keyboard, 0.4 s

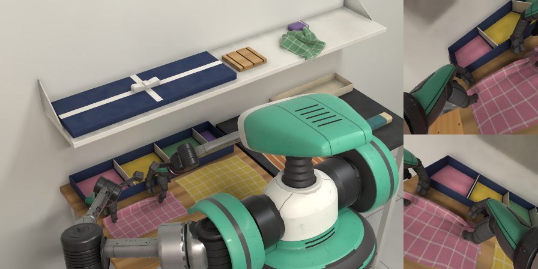R -143 1315 1428, -16 97 -17, -57 5 82, 40, tips 15 19 124, 24 74 125, 6 74 125, -10 40 66, -21 40 59. L -276 1316 1337, 12 99 2, 55 -5 -84, 30, tips 15 -25 124, 24 -70 125, 6 -71 125, -10 -40 65, -21 -40 59. Base. Camera 2119, 0 60 80, 100 0 0

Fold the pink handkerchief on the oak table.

R> f5 x1 thumb 0 2 0 index 0 -2 0 middle 0 -2 0 L> a1 f5 z2 thumb 0 2 0 index 0 -1 0 middle 0 2 0 ring 0 0 1 little 0 0 1
